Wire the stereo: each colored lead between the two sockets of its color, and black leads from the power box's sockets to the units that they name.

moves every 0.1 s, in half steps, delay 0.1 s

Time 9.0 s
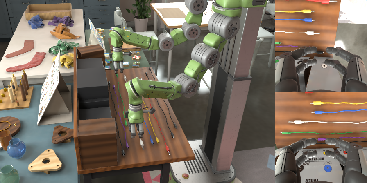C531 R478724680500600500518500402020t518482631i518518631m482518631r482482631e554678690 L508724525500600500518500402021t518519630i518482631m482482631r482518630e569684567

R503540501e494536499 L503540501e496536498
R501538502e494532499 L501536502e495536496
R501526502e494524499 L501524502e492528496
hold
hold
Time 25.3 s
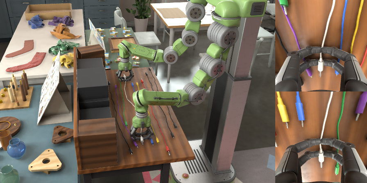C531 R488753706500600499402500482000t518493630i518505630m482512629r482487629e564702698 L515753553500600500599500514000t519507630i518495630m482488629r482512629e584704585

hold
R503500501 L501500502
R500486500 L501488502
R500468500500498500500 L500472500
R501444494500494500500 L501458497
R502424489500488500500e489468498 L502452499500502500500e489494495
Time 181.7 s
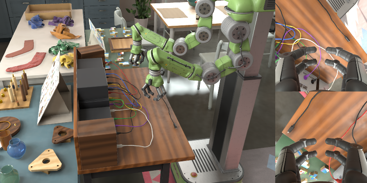C531 R509730725499600500442500419020t519482630i518518630m482518630r482481630e581690705 L533718593499600500582501443021t518518630i518481630m482482631r482518631e605682599

R537504540500538500500 L553530467499464498500
R537504540500538500500 L551530468500464500500
R538504539499538498500 L552530470500462500500
R537504540501538497500 L554530469499462498500
R537504540502538499500 L553530467499464498500
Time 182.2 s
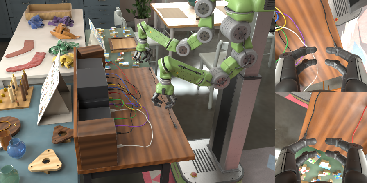C531 R519730736500600500417500445020t519482630i518518630m482518630r482481630e587692707 L547725585500600500597500476021t518518630i518481630m482482631r482518631e617689598

R537504540500538500500 L553530467500464500500
R537502540500538500500 L551530468500462500500
R535502537502536499500 L546528471499462498500
R531504532502534499500 L539524476499466498500
R521504520500522500500 L526516485499480498500
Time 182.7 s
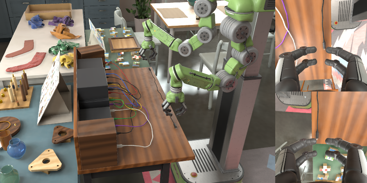C531 R529730746500600500403500476020t519482630i518518630m482518630r482481630e591693708 L559732576500600500599500510021t518518630i518481630m482482631r482518631e627694600

R508504509500508500500 L510508493500492500500
hold
L502504499
hold
hold
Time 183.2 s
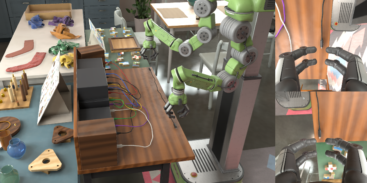C531 R530731748500600500401500483020t519482630i518518630m482518630r482481630e592694709 L561733575500600500599500517021t518518630i518481630m482482631r482518631e630695601

hold
hold
hold
R500504500 L498506501
hold
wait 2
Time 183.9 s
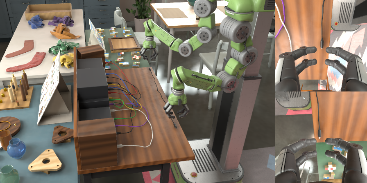C531 R530731748500600500401500483020t519482630i518518630m482518630r482481630e592694709 L561733575500600500599500517021t518518630i518481630m482482631r482518631e629695601

R504520488 L500518510
R508538476 L497536521
R510554469500502500500 L496550527
R511562466 L496556529
R510568472 L497560524
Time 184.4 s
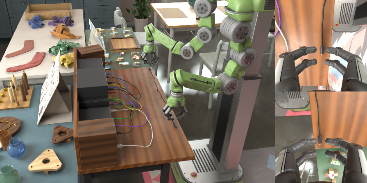C531 R532741742501600500401501484020t519482630i518518630m482518630r482481630e596699705 L560742580501600500599499517021t518518630i518481630m482482631r482518631e631699601

R507568478 L500558517
R504556488 L501550509
R504538495 L502538503
R502520499 L501522502
R503510501
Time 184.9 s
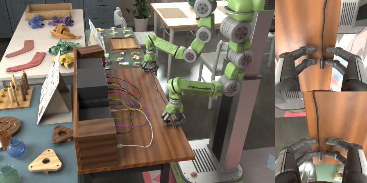C531 R532753739501600500401501484020t519482630i518518630m482518630r482481630e599701703 L560753583500600500599500517021t518518630i518481630m482482630r482518630e633702602

Rr500501500 Li500500501
L502506499500498500500
Ri500501501r500500501 Lm500499501r500501501
Rr500500501
Rm500501501
Rt500499501
Rt500502501i500498501m500498501r500502501 Lt500498501i500503501m500502501r500498501
R502506499500498500500t500504501i500496501m500496501r500505501 L503506501499502498500t500495500i500505500m500504500r500496500
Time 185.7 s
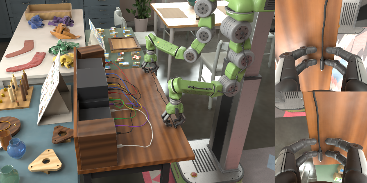C531 R532753739500600500401500484020t519482630i518518630m482518630r482482630e600702703 L559753583500600500598500518020t518518630i518482630m482482630r482518630e633702602

R502506499500496500500t500505500i500495500m500495500r500505500 L503506501499504498500m500505500r500495500
Rt500504500i500495500m500495500r500505500 L503506501500504500500t500496500i500505500m500505500r500495500
Rt500503500i500495500m500495500r500505500 Li500505500m500505500r500495500
Rt500503500i500495500m500500501r500500501 Lt500497500m500500501r500500501
Rt500503500i500495500m500501500r500499500 Lt500497500i500505500m500499500r500501500
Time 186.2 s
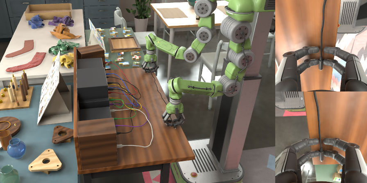C531 R532753739500600500402500482008t519488630i518512630m482513631r482487631e600702703 L560753583500600500599500515008t518512630i518488630m482487630r482513630e634702602

Rt500503500i500495500 Lt500496500i500505500
Rt500504500i500495500 Lt500496500
Ri500495500 Li500505500
Rt500504500i500495500 Lt500496500i500505500
Rt500502498i500496497m500496498r500504498
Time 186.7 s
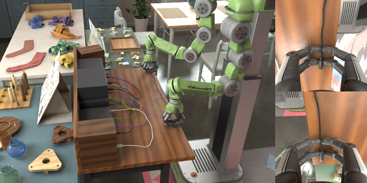C531 R532753739500600500402500482000t519491631i518507631m482514631r482486631e600702703 L560753583500600500599500515000t518508631i518493631m482486630r482514630e634702602

Rt500508494i500487491m500487493r500513493 Lt500498498i500505497m500505498r500495498
Rt500513490i500479485m500479487r500521487 Lt500492493i500514490m500514492r500486492
Rt500515489i500477483m500478485r500522485 Lt500486489i500522483m500521486r500479486
Rt500514490m500479486 Lt500485489i500523482m500522485r500478485
Li500523483m500521486r500479486
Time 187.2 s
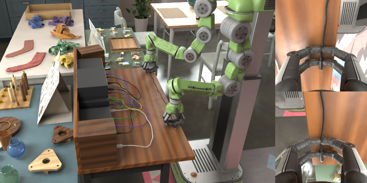C531 R532753739500600500402500482000t519493629i518506629m482511629r482489629e600702703 L560753583500600500599500515000t518508630i518494630m482489629r482511629e634702602

Rr500521486
hold
hold
R503484501 L502486499
R503466501 L502466499
R502454499t500514490m500479486 L502454499
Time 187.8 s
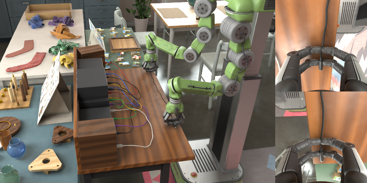C531 R532751739500600500402500482000t519493630i518506630m482511629r482489629e600701703 L559751583500600500599500515000t518508630i518494630m482489628r482511629e633702602

R502456499r500522486 L503458501m500521487
R500474500 L501474502
R500494500
Ri500477483
R502502499
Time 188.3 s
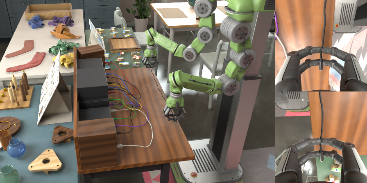C531 R532743739500600500402500482000t519493630i518506630m482511629r482489629e599700704 L560743583500600500599500515000t518508630i518494630m482489629r482511629e632700602

hold
Rt499515489
hold
hold
hold
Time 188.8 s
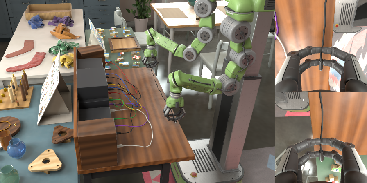C531 R533743739500600500402500482000t518493630i518505630m482511629r482489629e599700704 L560743583500600500599500515000t518508630i518494630m482489629r482511629e632700601

hold
B502500500
B504500500
B506500500
B507500500
B508500500
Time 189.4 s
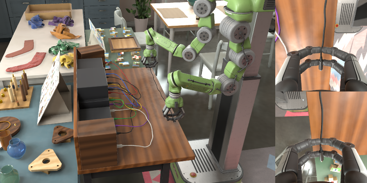C531 R531743739500600500402500482000t518493630i518505630m482511629r482489629e597700703 L558743583500600500599500515000t518508630i518494630m482489629r482511629e631700601

B509500500
B510500500
B510500500
B510500500
B510500500
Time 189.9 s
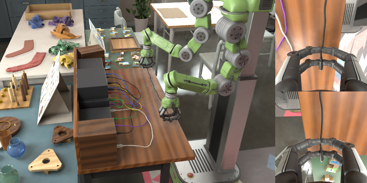C531 R526743738500600500402500482000t518493630i518505630m482511629r482489629e592700702 L553743582500600500599500515000t518508630i518494630m482489629r482511629e626700600

B510500500
B509500500
B509500500
B508500499
B507500499
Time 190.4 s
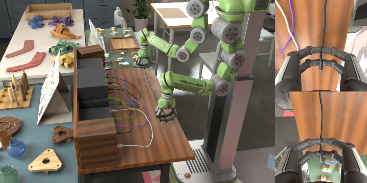C531 R521743737500600500402500482000t518493630i518505630m482511629r482489629e587700702 L548743581500600500599500515000t518508630i518494630m482489629r482511629e621700599

B505500500
B503500501
L503502498
B501500500
B503500499
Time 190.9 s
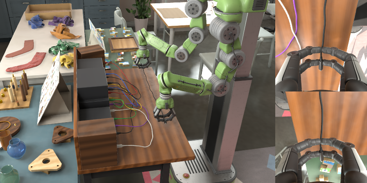C531 R519743736500600500402500482000t518493630i518505630m482511629r482489629e585700701 L546743580500600500599500515000t518507630i518494630m482489629r482511629e619700599

B504500500
hold
hold
hold
hold
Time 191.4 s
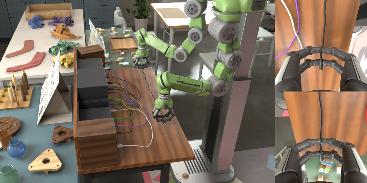C531 R517743736500600500402500482000t518493630i518505630m482511629r482489629e584700701 L544743580500600500599500515000t518507630i518494630m482489629r482511629e617700599

hold
Ri500479484
Rt501514490
L500504500
hold
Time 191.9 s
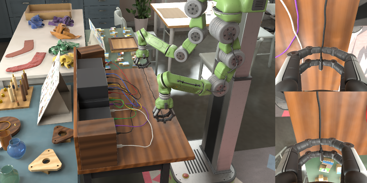C531 R518743736500600500402500482000t518494630i518504629m482511629r482489629e584700701 L545743580500600500599500515000t518508630i518494630m482489629r482511629e617700599

hold
hold
R499486498500484500500 L498488504500516500500
R498470497500468500500 L491472508500530500500
R496454493500462500500 L480456521500536500500
R493448493500462500500 L469446533500538500500
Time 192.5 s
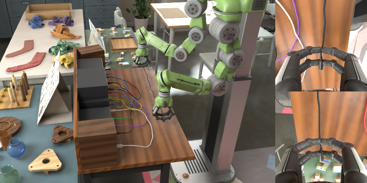C531 R517740736500600500404500471000t519494630i518504629m482511629r482489629e583698701 L544740581500600500600500504000t518508630i518494630m482489629r482511629e616699598

R485446488500462500500 L455448545500538500500
R478454478500462500500 L448458552500538500500
R467468469500460500500 L444462557501538502500
R459484465500460500500 L443464558503536501500
R454492461500462500500 L442466556502536499500
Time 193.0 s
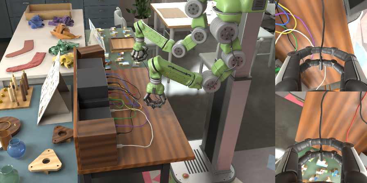C531 R511726730500600500423500436000t519494630i518504629m482511629r482489629e577691702 L530726595500600499594500466000t518508630i518494630m482489629r482511629e601690598

R454494461500464500500 L443466555500538500500
R454494461498462501500 L444464557501538502500
R454496461498462501500m500478486 L443464558501536502500
R453496459498462501500 L443466558501536502500
R453494459500462500500 L443468558501538502500
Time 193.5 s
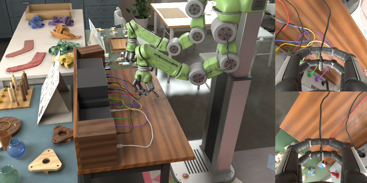C531 R498725720500600500450500413000t519494630i518504629m482511629r482489629e567687702 L514716611501600499577499436000t518508630i518494630m482489629r482511629e584681602

R456494460500462500500 L443468558501538502500
R456494460498462501500 L443468558501538502500
R456494460499462503500 L443468558501536502500
R453494459499460503500 L441472559501536502500
R454494461500462500500 L441480559501538502500
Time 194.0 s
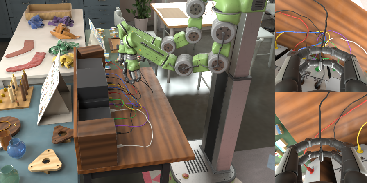C531 R485723710500600500484500401000t519494630i518504629m482511629r482489629e557683700 L499707627501600499551499414000t518508630i518494630m482489629r482511629e567671610

R453494459500462500500 L438490559501538502500
R454498461499462503500 L440510555504536502500
R455502463499466503500 L444528545502534503500
R461512471498478501500 L456536527501522502500
R470520481 L470534508
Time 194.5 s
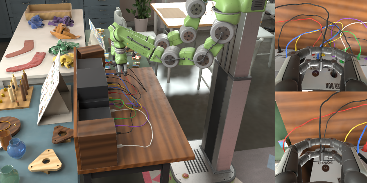C531 R473722701500600500515500401000t519493630i518504629m482511629r482489629e548679697 L484708641501600499522499402000t518508630i518494630m482489629r482511629e555666617

R484514491 L486524497
R496506498 L497512495
L502502496
hold
R502500499501500502500 L503502498501500502500
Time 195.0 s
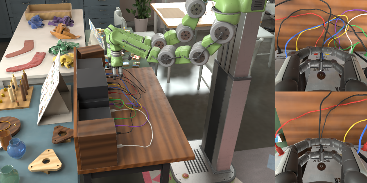C531 R468725698500600499519499402000t519493630i518504629m482511629r482489629e544679696 L479712642500600500518500402000t518508630i518494630m482489629r482511629e551666618

hold
R502502499
Re500464500 Le500450500
Le500450500
hold
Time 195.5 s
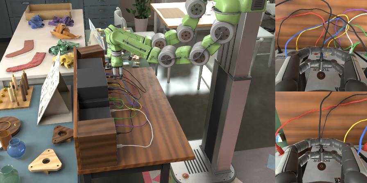C531 R468725699500600500519500402000t519493630i518504629m482511629r482489629e545677696 L479712642500600500518500402000t518508630i518494630m482489629r482511629e552667618

hold
hold
hold
R501500497 L501500497
hold
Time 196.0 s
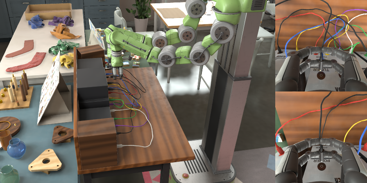C531 R468725699500600500519500402000t519493630i518504630m482511629r482489629e545675696 L479712642500600500518500402000t518508630i518494630m482489629r482511629e552667618

hold
L503500498
hold
hold
Rt499515489
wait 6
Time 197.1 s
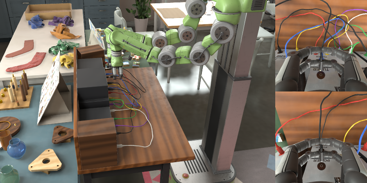C531 R468725698500600500519500402000t518493631i518504630m482511629r482489629e545675696 L479712642500600500518500402000t518508630i518494630m482489629r482511629e552667618

L501500497
R499500498 L498502497
R496500498 L495502496
R493500497 L495502496
R493500497 L495502496
R495500496 L493502497
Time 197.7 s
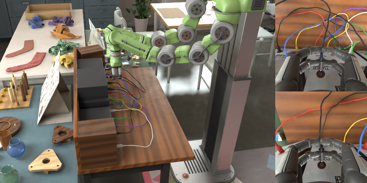C531 R467725698500600500519500402000t518493631i518504630m482511629r482489629e544675696 L478712642500600500518500402000t518508630i518494630m482489629r482511629e550666618

R496500498 L493500497
R496500498 L495502496
R496500498 L495502496
R493500497 L495500496
R492500496 L492500496
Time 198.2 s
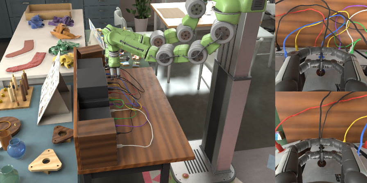C531 R465725698500600500519500402000t518493631i518504630m482511629r482489629e542674696 L475712641500600500518500402000t518508630i518494630m482489629r482511629e549664618

R492500496 L492502496
R493502497 L493500497
R493500497 L493500497
R492498496 L492500496
R489496495 L489498495
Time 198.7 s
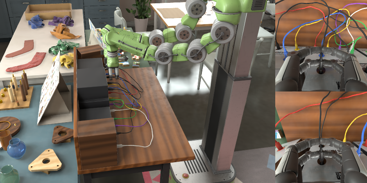C531 R463725698500600500519500402000t518493631i518504630m482511629r482489629e540673696 L473713641500600500519500402000t518508630i518494630m482489629r482511629e547663618

R487496495 L487498495
R485496496 L485498496
R485496496r500522485 L484496494
R482494495 L483496492
R479494495 L481496493
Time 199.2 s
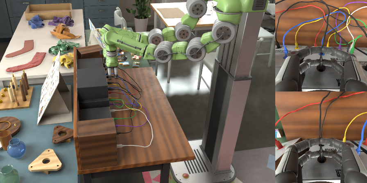C531 R462724697500600500518500402000t518493631i518504630m482511630r482489629e538671696 L472712641500600500519500402000t518508630i518494630m482489629r482511629e545661618

R478494493 L479494495
R478492493 L478494493
Rt500516488
Ri500478482m500477484
Lt500485489r500478485
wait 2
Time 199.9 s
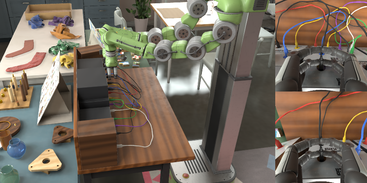C531 R461724697500600500518500402000t519493631i518504630m482511630r482489630e536670696 L472712641501600500519500402000t518507630i518494630m482490629r482512630e543659618

R491500497t500514489i500479483m500479485r500522485 L491502494t500486490i500521484m500519487r500479486
R499504498t500506494i500490491m500487492r500513492 L501506497t500494495i500511491m500511493r500487492
R501504497t500495498i500505498m500500498r500500498 L501506497t500505499i500496498m500499499r500500499
R501502497t500489501i500514501m500507501r500493501 Lt500510501i500488501m500493501r500506501
Rt500489501i500514501m500508501r500493501 Lt500511501i500486501m500492501r500507501
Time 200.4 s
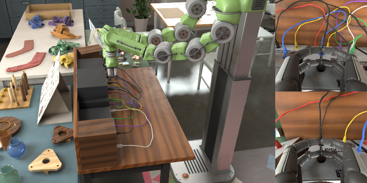C531 R461725697500600500519500402001t519490629i518507629m482512630r482487629e538672696 L472713640500600500519500402002t518510629i518492629m482488629r482513629e545661618

R504498499m500507501r500493501 L506500498t500507501m500493501r500507501
R524488503t500498500i500504500m500503500r500497500 L524490503i500496501m500497501r500503501
R543474507 L544476509t500500501
R556460511t500501500i500499500m500499500r500501500 L557460510t500499500i500501500m500501500r500499500
R560450510 L560450510t500499500
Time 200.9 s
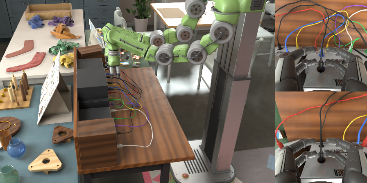C531 R466721698499600500519500402022t519481631i518519630m482519631r482481630e542673696 L477709641500600500519500402022t518519631i518481631m482481631r482519631e549664618

R562448509 L561448512
R560454510 L560454510
R552462509 L552462509
R541472506 L541472506
R525484505 L526484502
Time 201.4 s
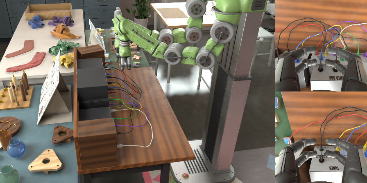C531 R481709701499600500519500402021t519482631i518518630m482518631r482482630e554671697 L492697644499600501519501402021t518518631i518482631m482482630r482518631e559663618

hold
R502500499 L503502501
hold
hold
hold
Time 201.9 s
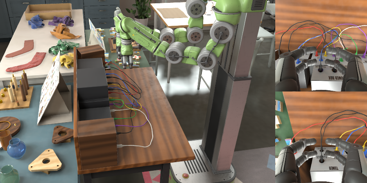C531 R483707701500600500519500402021t519482631i518518630m482518631r482482630e556670697 L493695645500600500518500402021t518518631i518482631m482482630r482518631e561661618

hold
L503500498
hold
hold
hold
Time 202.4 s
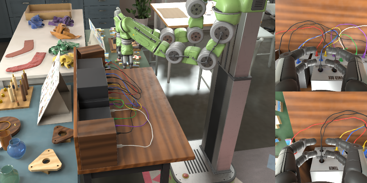C531 R483707701500600500519500402021t519482631i518518630m482518631r482482630e556670697 L494695645500600500518500402021t518518631i518482631m482482630r482518631e561661618

hold
hold
hold
hold
hold
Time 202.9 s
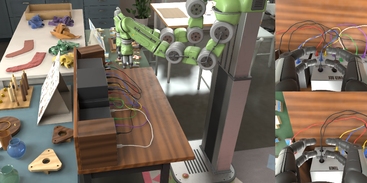C531 R483707701500600500519500402021t519482631i518518630m482518631r482482630e556670697 L494695645500600500518500402021t518518631i518482631m482482630r482518631e561661618

done
